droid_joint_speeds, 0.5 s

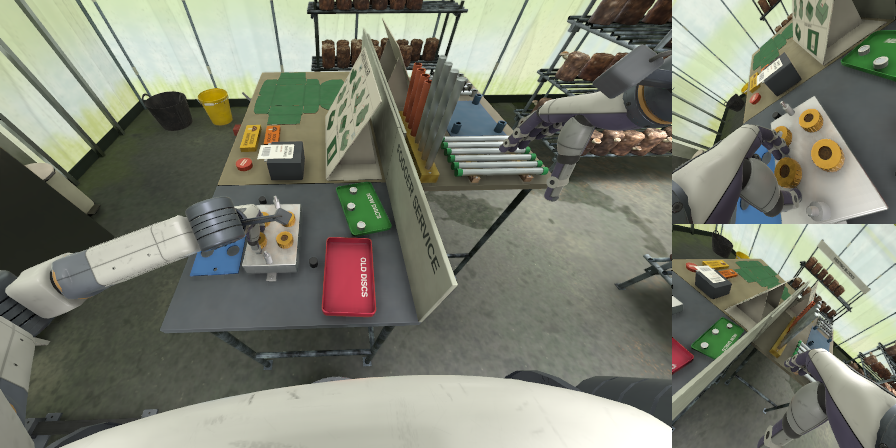R joints 98 89 -64 133 -92 89 -137, 398 -345 311, 0 0 -100, 100 0 0, 96, tips 15 -12 123, 21 106 124, 4 106 125, -13 107 122, -28 104 102. L joints 55 47 -70 128 31 -91 77, 482 151 62, 1 0 -100, -100 -8 -1, 50, tips 15 -14 124, 24 -79 125, 6 -79 125, -10 -40 66, -21 -39 60. Torso joints 632. Base. Head -6 52. Camera 125 -8 557, 61 -6 -79, -10 -99 0

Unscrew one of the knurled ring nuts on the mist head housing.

[0.00, 0.00, 0.00, 0.00, 0.00, 0.00, 0.00, 0.00, 0.000, 0.000, 0.000, 0.000, 0.000, 0.000, 0.000, 0.000, 0.000, 0.000, 0.000, 0.000, 0.000, 0.000, 0.000, 0.00, -0.03, 0.00, -0.01, -0.02, -0.08, 0.07, 0.64, 0.000, -0.017, 0.000, 0.000, 0.017, 0.000, 0.000, 0.016, 0.000, 0.000, 0.000, 0.000, 0.000, 0.000, 0.000, 0.000, 0.000, 0.000, 0.000, 0.00, 0.00]
